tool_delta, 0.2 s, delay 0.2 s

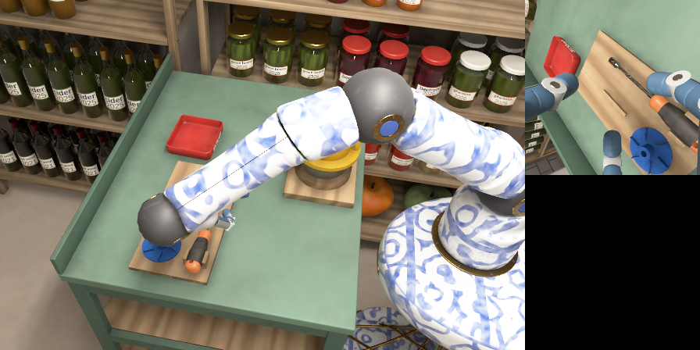R -79 707 586, 17 68 72, -19 74 -65, 65, tips 0 -41 146, 35 20 147, -35 20 147. Base. Camera 879, 2 73 68, 100 -3 0

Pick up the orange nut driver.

R485568558505498496501t500500501i500500499m500500499 B500500500
